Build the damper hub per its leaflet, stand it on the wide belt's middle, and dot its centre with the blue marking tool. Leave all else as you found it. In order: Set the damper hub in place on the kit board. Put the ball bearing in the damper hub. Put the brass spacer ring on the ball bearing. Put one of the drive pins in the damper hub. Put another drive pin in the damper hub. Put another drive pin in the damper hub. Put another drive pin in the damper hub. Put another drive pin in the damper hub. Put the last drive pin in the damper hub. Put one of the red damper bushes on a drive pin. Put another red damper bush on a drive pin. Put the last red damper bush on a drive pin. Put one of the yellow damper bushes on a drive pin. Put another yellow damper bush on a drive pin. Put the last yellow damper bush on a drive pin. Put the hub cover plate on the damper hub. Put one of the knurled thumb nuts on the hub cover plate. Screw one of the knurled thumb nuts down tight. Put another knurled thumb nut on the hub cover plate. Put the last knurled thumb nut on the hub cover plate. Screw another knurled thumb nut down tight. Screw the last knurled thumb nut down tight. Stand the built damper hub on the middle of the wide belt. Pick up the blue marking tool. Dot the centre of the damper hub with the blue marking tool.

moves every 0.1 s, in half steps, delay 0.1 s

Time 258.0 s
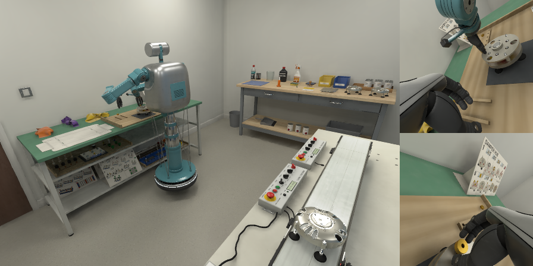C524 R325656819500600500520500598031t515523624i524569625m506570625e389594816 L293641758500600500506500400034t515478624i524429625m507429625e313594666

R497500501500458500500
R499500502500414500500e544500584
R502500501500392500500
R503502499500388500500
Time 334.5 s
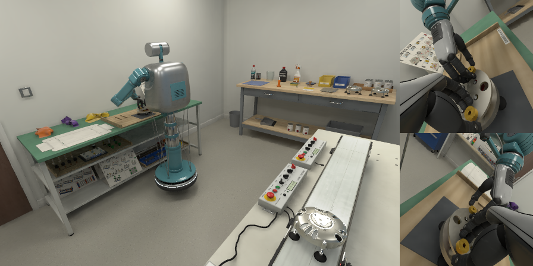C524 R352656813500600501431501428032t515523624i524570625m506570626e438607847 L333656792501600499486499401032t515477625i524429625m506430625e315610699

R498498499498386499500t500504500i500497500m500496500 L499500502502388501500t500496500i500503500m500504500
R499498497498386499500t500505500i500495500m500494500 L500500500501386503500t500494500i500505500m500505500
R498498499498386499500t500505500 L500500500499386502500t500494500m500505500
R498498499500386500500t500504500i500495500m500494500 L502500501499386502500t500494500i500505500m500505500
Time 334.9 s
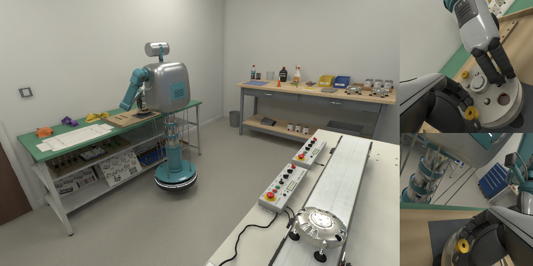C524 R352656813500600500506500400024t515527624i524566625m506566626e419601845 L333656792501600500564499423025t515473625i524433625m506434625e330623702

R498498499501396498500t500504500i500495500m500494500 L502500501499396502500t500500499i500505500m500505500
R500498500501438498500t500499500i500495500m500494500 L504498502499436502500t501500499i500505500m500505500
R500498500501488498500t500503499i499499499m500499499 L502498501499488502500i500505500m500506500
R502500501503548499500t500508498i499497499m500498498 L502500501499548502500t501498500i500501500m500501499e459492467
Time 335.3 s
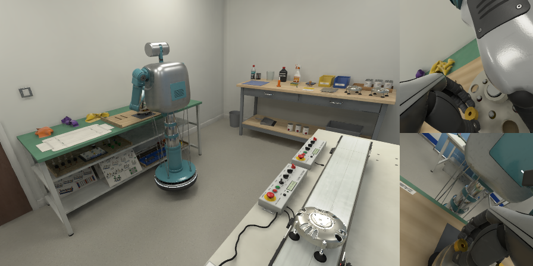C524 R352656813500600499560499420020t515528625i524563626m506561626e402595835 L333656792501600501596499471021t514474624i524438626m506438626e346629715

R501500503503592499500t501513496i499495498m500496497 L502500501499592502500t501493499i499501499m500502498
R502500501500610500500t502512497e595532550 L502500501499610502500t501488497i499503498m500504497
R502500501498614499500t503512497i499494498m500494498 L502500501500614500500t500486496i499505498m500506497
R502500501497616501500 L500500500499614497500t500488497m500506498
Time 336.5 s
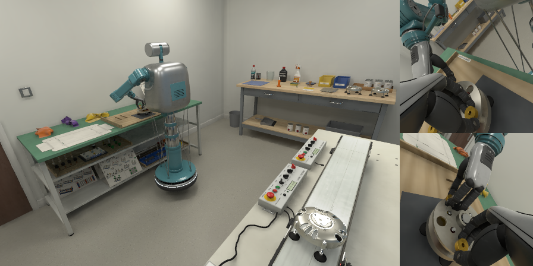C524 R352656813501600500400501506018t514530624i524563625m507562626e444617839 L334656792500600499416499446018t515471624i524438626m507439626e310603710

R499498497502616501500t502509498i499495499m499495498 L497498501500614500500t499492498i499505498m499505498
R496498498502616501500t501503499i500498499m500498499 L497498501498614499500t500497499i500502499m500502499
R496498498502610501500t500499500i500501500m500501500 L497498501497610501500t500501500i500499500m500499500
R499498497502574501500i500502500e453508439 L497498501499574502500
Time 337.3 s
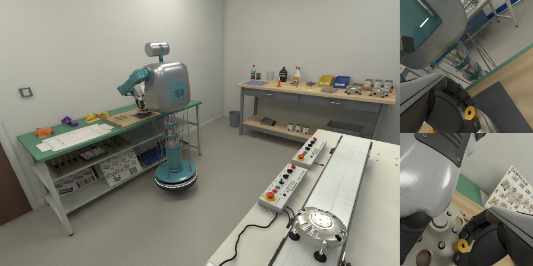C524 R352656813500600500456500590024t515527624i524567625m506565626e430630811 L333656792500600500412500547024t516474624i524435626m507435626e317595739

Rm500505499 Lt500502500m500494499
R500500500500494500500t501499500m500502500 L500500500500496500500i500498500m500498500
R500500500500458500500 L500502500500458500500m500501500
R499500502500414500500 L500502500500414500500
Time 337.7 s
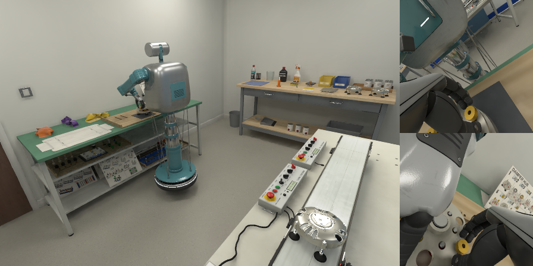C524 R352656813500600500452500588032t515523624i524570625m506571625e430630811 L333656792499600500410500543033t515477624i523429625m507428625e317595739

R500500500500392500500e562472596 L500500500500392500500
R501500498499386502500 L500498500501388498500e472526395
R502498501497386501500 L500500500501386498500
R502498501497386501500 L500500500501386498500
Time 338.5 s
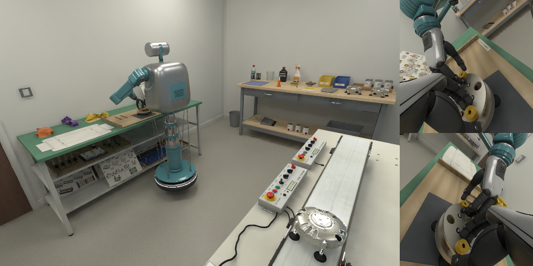C524 R352656813500600501419501442032t515523624i524570625m506570625e439608847 L333656792500600499469499405033t515477624i523429625m507430625e314609700

R497500501498390499500 L500500500502390501500
R498498499498388499500t500501500m500499500 L499498502502388501500m500501500
R498498499498386499500t500505500i500496500m500495500 L499500502502386501500t500496500i500504500m500504500
R500498500498386499500 L502500501501386503500
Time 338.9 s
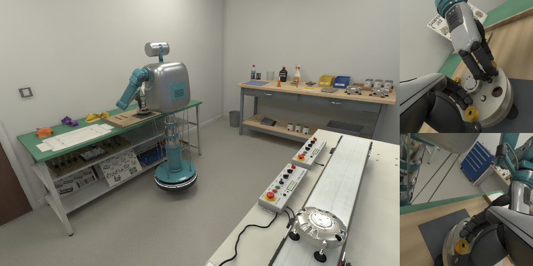C524 R352656813500600501477501403031t515524624i524570625m506570625e426603847 L333656792501600500538499408032t515477624i524430625m507430625e324619699

R499498497498386499500t500504500i500496500m500495500 L500500500499386502500i500504500m500504500
R499498497500388500500t500504500i500496500m500495500 L500500500499388502500t500497500i500504500m500504500
R500498500501420498500t500501500i500496500m500495500 L503498499499420502500t500501500i500504500m500504500e558514565
R500498500501464498500t500499500i500496500m500494500 L504498500499466502500t500501500i500504500m500505500
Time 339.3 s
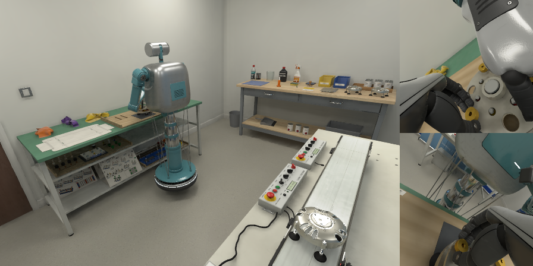C524 R352656813499600499554500416021t515528624i524565625m506563626e406597838 L333656792501600501593499464024t515474624i524435625m507436625e344629712

R500500500501524498500t500502499i499500500m500499499 L502500501497524501500i500504500m500505500
R500500500503578499500t500507498i499499499m500498498 L499502502497578501500i500504500m500499500
R501502503502606501500t501512497i499496498m500496497 L502502501500606500500t500498500i500501500m500501500
R502500501500614500500t502512497i499495499m500494498e602532547 L503500499500612500500t501494499i500501499m500502499e409456429
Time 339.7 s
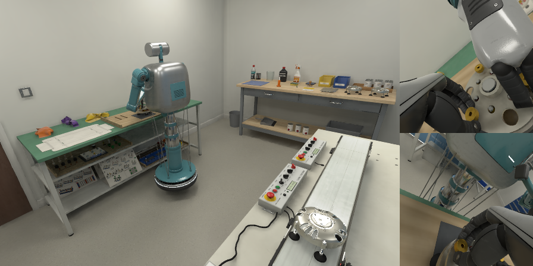C524 R352656813500600501529501404019t514529624i524564625m506562625e408598839 L333656793500600500579500439022t515475624i524439626m507438625e341628710

R502500501497614501500 L503500499500614500500t501489498i499503498m499505498
R502500501497614501500 L503500499501614498500t501489497i499505498m499506497
R502500501499614502500 L503498499500612496500t500490498i499507499
R501500498499612502500 L500498500499610497500i499507498m500506498
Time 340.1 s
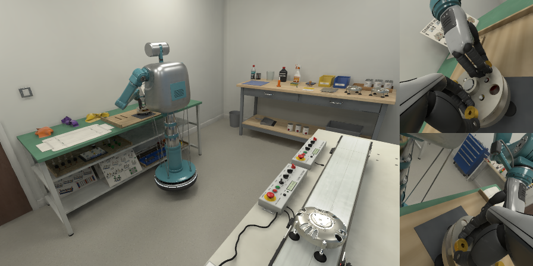C524 R352656813500600501448501414018t515530624i524564625m507562625e429604847 L333656792499600499508499400018t516471624i524438625m506439625e322618698

R502500496497608501500e565548476 L500498500501610498500
R502500496497608501500 L498498499501608498500
R501500498499610502500 L498498499501608498500
R499500497502612501500e510566421 L498498499500612500500
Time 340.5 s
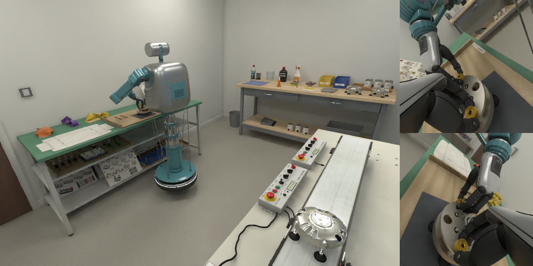C524 R352656813500600500401501487018t514530624i523563625m507562625e444616840 L333656793499600500427499431018t516471624i524438625m506439625e310604708

R499500497500614500500 L498498499498614499500
R499500497499616502500 L498500499498616499500
R499500497502616501500t501505499i500498499m500497499 L498498499498616499500t500496499i499504499m500503499
R498500499502616501500t500501500i500501500m500501500e433530399 L498498499500614500500t501500500i500499500m500501500
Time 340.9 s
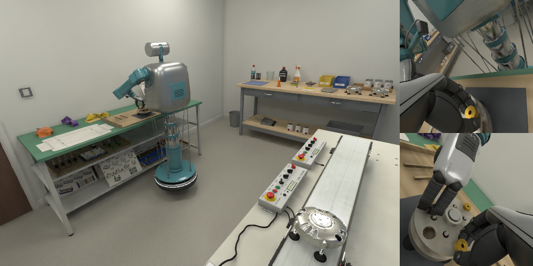C524 R352656813500600499417500556018t515530624i523563625m507562625e441626825 L334656793500600500400500499018t516471624i524438625m506439625e312600724

R499500497502590501500t500499500 L498498499500588500500t500501500m500499500
R499498497502546501500t501499500i500502500m500502500 L498498499499542502500t500502500i500499500m500499500
Rt501498500i500503500m500502500 L498498499499510502500t500502500i500498500m500498500
Rt501498500i500503500m500503500 Lt500503500i500498500m500498499
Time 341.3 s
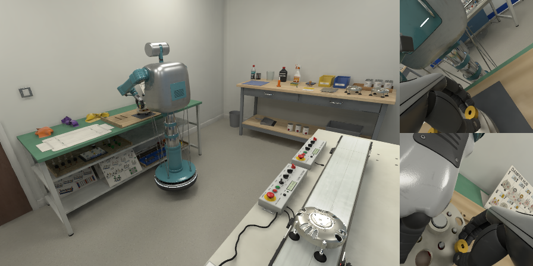C524 R352656813500600500456500590022t514527624i524565625m507564626e431630810 L333656792500600500412500547022t516473624i524435626m506436626e317596739

Rt501496500i500505500m500506500 Lt500504500i500495500m500493499
Rt501497500 Lm500492499
Lt499502500m500495500
L500502500m500499500
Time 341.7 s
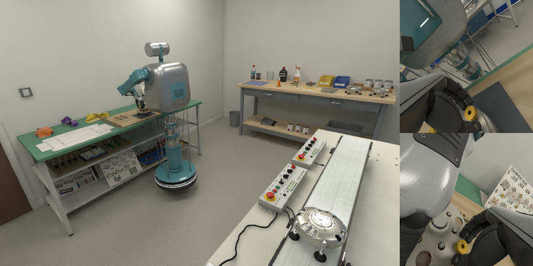C524 R352656813500600500456500590031t515524624i524570625m507570626e431630809 L333656792500600500412500547032t516476624i524431626m506429625e317595739

R500502500
R498502499500476500500 L502502501500476500500
R500502500501430498500 L502502501500432500500
R500500500500398500500e560478593 L500502500500400500500
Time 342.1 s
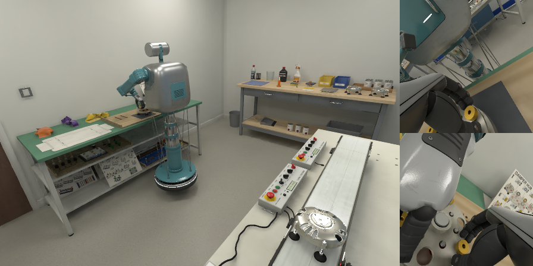C524 R352656813500600500444500583032t515524624i524570625m507570626e432630811 L333656793499600500406499535032t515477624i524430626m506429625e317596738

R500500500498388499500 L498500499500388500500
R502500501498386499500 L500500500501386498500
R502500501497386501500 L500500500501386498500
R502500501497388501500 L500500500503386499500
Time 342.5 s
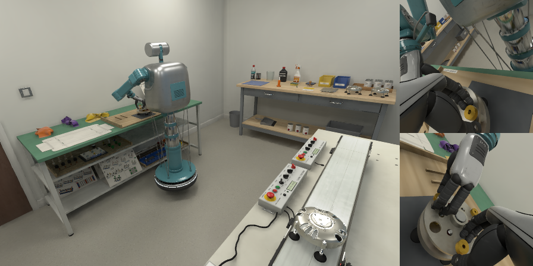C524 R352657813501600501401501515032t515523624i524570625m507570625e442623830 L333657792499600499410499455032t515477624i524430625m506429625e311603718

R501498503497392501500 L500498500503390499500
R499498502497392501500 L502500501503392499500e529540436
R499500502497390501500 L501500503502390501500
R499500502498386499500m500502500 L502502501500386500500m500499501
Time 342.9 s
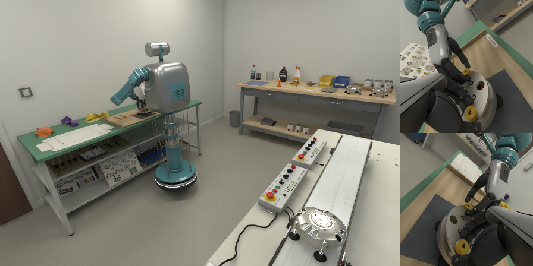C524 R352656813500600501420501439031t515523624i524570625m507569625e440610845 L333656792500600499471499404032t515477624i524430625m506431625e314609701

R497498501498386499500 L499500502502386501500e576568502
R498498499498386499500t500505500i500496500m500495500 L499498502502386501500t500495500i500505500m500505500
R498498499500386500500m500495500 L500500500500386500500
R500500500500386500500i500496500m500495500 L500500500499386502500i500506500m500506500
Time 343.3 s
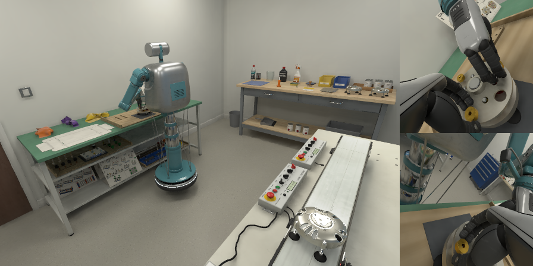C524 R352657813499600500492500400027t515526624i524568625m507568625e423603845 L333656793501600500552499414027t515475624i524433626m506432625e329622700

R500500500501386498500t500504500i500496500m500495500 L500500500499386502500t500501500i500506500m500505500e589534579
R500498500501408498500t500499500i500496500m500495500 L503500499499408502500i500506500m500505500
R500498500501450498500i500495500m500495500 L504500500499450502500i500506500m500505500
R500500500501506498500t500501500i500499500m500499500 L502500501497506501500i500502500m500505500
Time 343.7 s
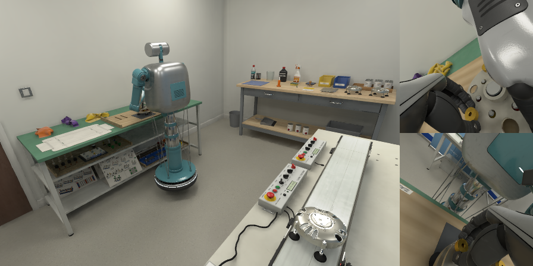C524 R352656813499600499559500420021t515527624i524564625m507563626e403596836 L333656792501600501595499470021t514475624i524439626m506438626e346630714

R500500500503564499500t500507499i500498499m500498498 L502502501497564501500t501497500i499503499m500501499
R501500503501600498500t501511497i499496498m499496497 L502502501499600502500t501492499i499504498m500503498e420476428
R501500503500612500500t501512497i499495498m499494497 L504500500500612500500t501488498i499506498m500504498
R502500501500614500500t502511497 L503500499500614500500t500488497i499507498m500505498
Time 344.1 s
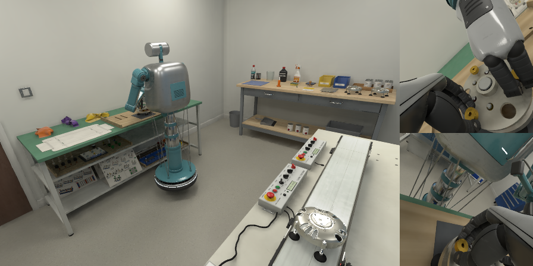C524 R352657813500600500515500401018t514529624i524563625m506562625e411600840 L333656793500600500570500428019t515474624i524440626m506440625e339628707

R502500501499616502500i499494499e605526533 L501500498501614498500t500490497
R500498500497614501500m500494498 L501500498499614497500
R501498498497612501500 L501500498499612497500
R501500498499610502500 L499500497501608498500i498508497
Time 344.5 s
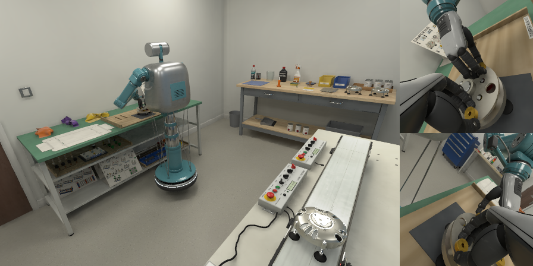C524 R352657813501600501437501422018t514530624i524563625m506562625e432605847 L334657793500600499494499400018t516472624i524440626m506440625e320616698

R501500498499610502500 L496500498501608498500
R501500498499610502500 L496500498498608499500
R501500498499612502500 L496500498498610499500
R499500497499614502500 L496498498500614500500
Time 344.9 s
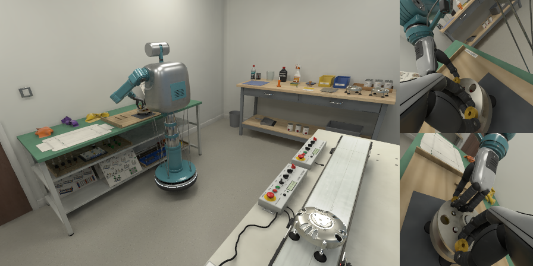C524 R352657813501600500400501491018t514530624i524563625m506562625e443613843 L334657793500600499424499435018t516472624i524439626m506440625e311605707

R499500497500616500500t504511497 L496498500500616500500
R498498499502616501500t503507499i499497499m500496499 L496500500500614500500t499494499i499505499m500503499
R498498499502616501500t501502500i500499500m500499500 L496498500500614500500t500499500i500501500m500501500
R499498497502602501500t499500500i500501500m500501500 L497498501499600502500t500501500i500499500m500499500
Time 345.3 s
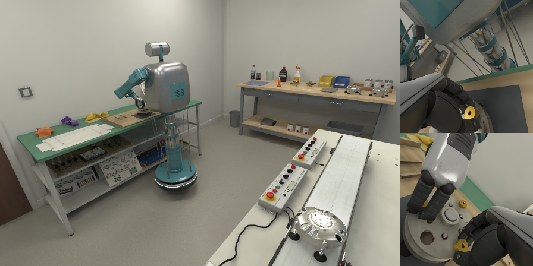C524 R352656813500600500427500568019t514529624i524563625m506562625e438626824 L334657792500600501401500512018t516472624i524438626m506439626e313600727

R499500497502560501500t500500499i500502500m500502500 L497498501497560501500t500502500m500499500
Rt500499500i500503500m500502500 Lt500502500i500499500m500498500
Rt501498500i500503500m500502500 Lt500503500i500499500m500498500
Rt501495500i500506500m500506500 Lt500505500i499492499m500492499
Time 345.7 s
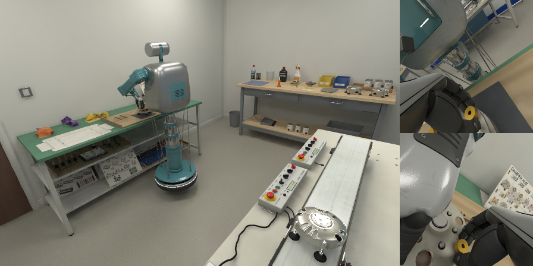C524 R352656813500600500456500590023t513527624i524565625m506564625e430629812 L333656792500600500412500547023t516474624i524436626m506436626e318596739

Rt501496500 Lt499503500m500492499
Rt501498500i500503500 Lt499501500i500495499
R500500500500486500500 L502500501502486501500m500499500
R500500500500444500500m500501500 L502502501502444501500
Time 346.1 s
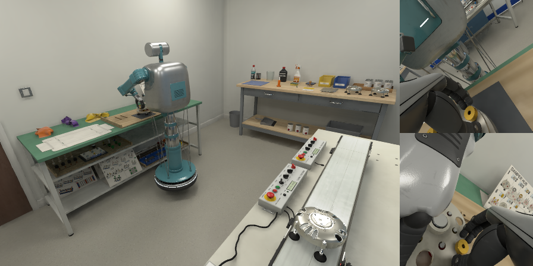C524 R352656813500600500455500589032t514523624i524570625m506570625e430629812 L333656792500600500411500546034t515477624i524429625m506428625e318596739

R500500500500406500500e554480585 L500502500500406500500
R500500500500390500500 L498500499500390500500
R500498500498386499500 L498500499500386500500e475526394
R501498498498386499500 L500500500501386498500
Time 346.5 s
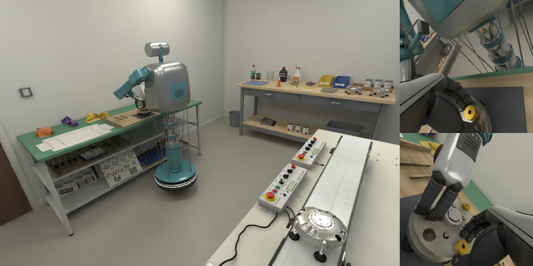C524 R352657813500600501409500542032t515523624i524570625m506570625e439625826 L333657793499600499402498481033t515477624i524429625m506429625e313601725

R502500501497388501500 L500500500501388498500
R501500503497390501500 L500498500503390499500
R501500503497392501500 L503498499503392499500e524538429
R499500502498392499500 L500500500503392499500e546556447
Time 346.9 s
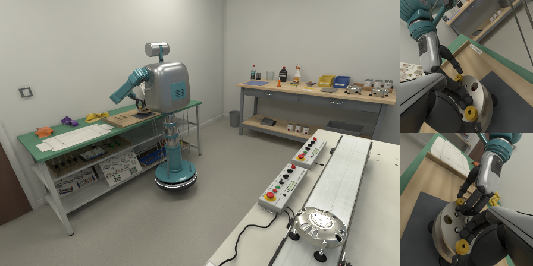C524 R352657813500600501407501462032t515523624i524570625m506570625e443612844 L333656792499600499447498415032t515477624i524429625m507430625e311606705

R497500501498392499500t500502500i500497500m500498500 L500502500501390498500t500498500i500502500m500502500
R497500501498390499500t500505500i500495500m500495500 L499500502502390501500t500496500i500504500m500504500
R500498500498386499500i500495500 L499500502501388503500
R500498500498386499500t500504500i500495500m500495500 L500500500502386501500t500496500i500504500m500504500
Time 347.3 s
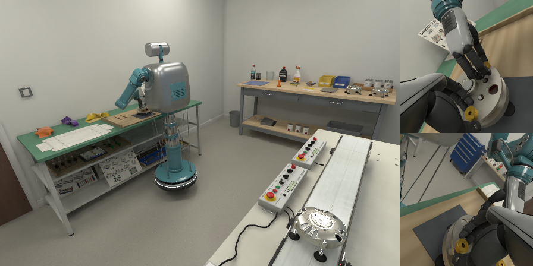C524 R352657813500600501463501407025t515526624i524567625m506566625e430603848 L333656792501600499524499403027t515475624i524432625m506433625e322618698

R498498499500394500500t500504500i500495500m500495500 L500500500500392500500i500504500m500504500
R498498499500434500500i500495500m500495500 L500500500499432502500t500501500i500504500m500504500
R500500500501482498500i500498499m500500499 L502500501498482504500i500504500m500504500
R502502501501542498500t501507498i499497499m500499499 L502500501499542502500i500504500m500504500
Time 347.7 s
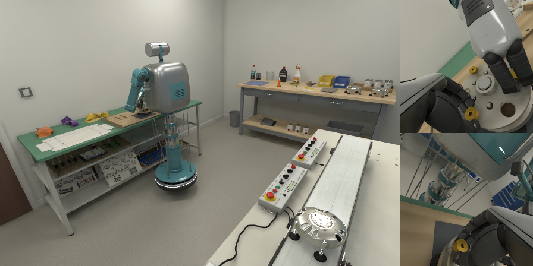C524 R352656813500600499522499403019t515528625i524563626m506562626e412598842 L333656792501600501576500435022t515474624i524437625m506438625e338628706

R502502501503588499500t501512497i499495498m500497498 L502500501499590502500i500504500m500505500
R500500500502610501500t502511497m500496498 L503500499500610500500m500499500
R500500500499614502500t502511497i499493498m500494498 L503500499498614499500t500495499i499501499m500501499
R500500500499612502500 L503502499499612497500t501491498i499503498m500503498
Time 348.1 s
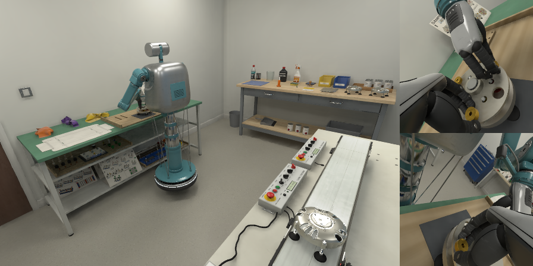C524 R352657813500600501461501408018t514530624i524563625m506562625e425602847 L333656793500600500523500403021t515475624i524439626m506439626e327621699

R501500498497608501500e574534492 L501500498499610497500t501488498i499505498m500506498
R501500498499608502500e561550471 L499500497501608498500t501490498
R501500498499608502500 L498500499501608498500i499506499
R501500498499610502500 L500500500499610497500t500492498m499506497
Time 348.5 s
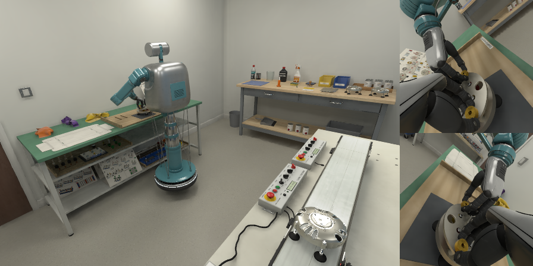C524 R352657813501600500407501464017t514530624i524563625m506562625e441610846 L333657793499600500446499416018t516471624i524438625m507439625e313608702

R498500499500614500500t504511497 L500500500498614499500
R498500499502614501500 L499500497500616500500t499492498i499507498
R498500499502614501500t503510498i499495499m500496499 L498500499500616500500t499493498i499506498m500505498
R498500499502616501500t501504499i500498499m500499499 L498500499498614499500t500497499i499502499m500502499
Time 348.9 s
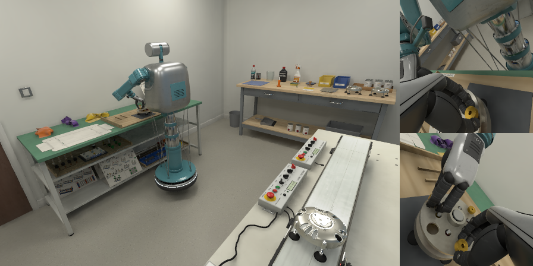C524 R352656813500600499415500553018t515529624i524562625m506561625e440626826 L334657793499600500400499494018t516471624i524438626m506439625e313601725

R498500499503612499500t499500500i500501500m500501500 L498498499498610499500t501500500i500499500m501500500
R499498497503576499500t499500500i500502500m500502500 L497498501498576499500t501501500i500499500m500499500
R499498497503532499500t500499500i500502500m500502500 L497498501499532502500t500502500i500498500m500499500
R499500497501508498500t501499500i500503500m500502500 Lt500503500i500498500m500498500
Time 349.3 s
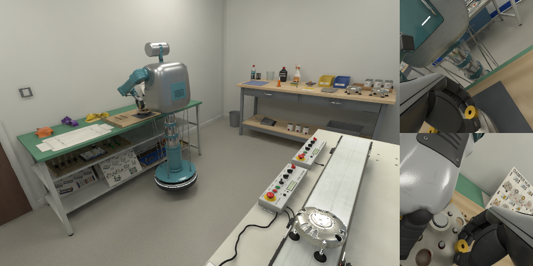C524 R352656813500600500455500589021t513528624i524564625m506564625e431629812 L333656793500600500411501546021t517472624i524435626m506437625e318597739

Rt501496500i500505500m500505500 Lt500505500i500496500m500496500
R500500500500500500500t501496500i500505500m500506500 L500500500500500500500t499504500i500494499m500492499
Rt501497500 Lt499501500i500496499m500492499
Li500498500m500496500
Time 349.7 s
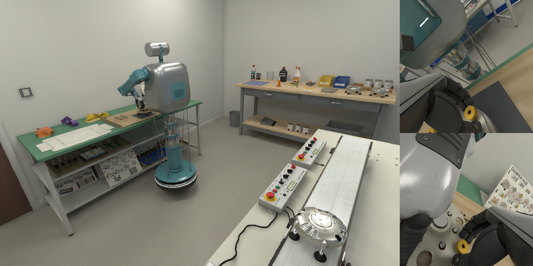C524 R352656813500600500456500590030t514524624i524569625m506569625e430630811 L333656792500600500412500547031t516477624i524430625m506431625e318596739

L500502500m500500501
R500500500500494500500 L500502500500494500500
R499500502500458500500i499501500e525492543 L500502500500458500500t500500501m500501500
R499500502500416500500 L500500500500416500500
